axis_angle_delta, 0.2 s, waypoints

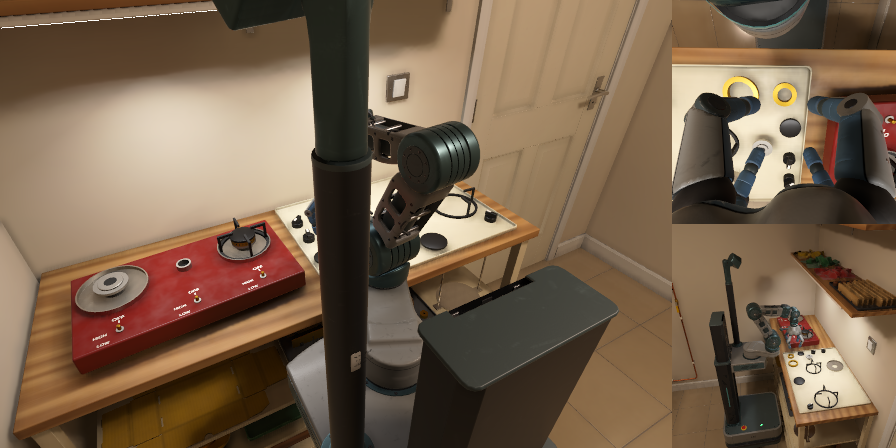R 380 -45 131, 0 1 -100, 70 71 1, 89, tips 0 -54 157, 54 0 157, 0 54 157, -54 0 157. Base. Camera -341 304 711, 74 -35 -57, -45 -89 -3

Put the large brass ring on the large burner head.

position: -1.3 -5.4 -2.0; rotation: -0.60 0.15 -0.78 1.1; gripper: 8.8; thumb: 0.0 0.0 0.0; index: 0.0 0.0 0.0; middle: 0.0 0.0 0.0; ring: 0.0 0.0 0.0
base: 0.0 0.0 0.0
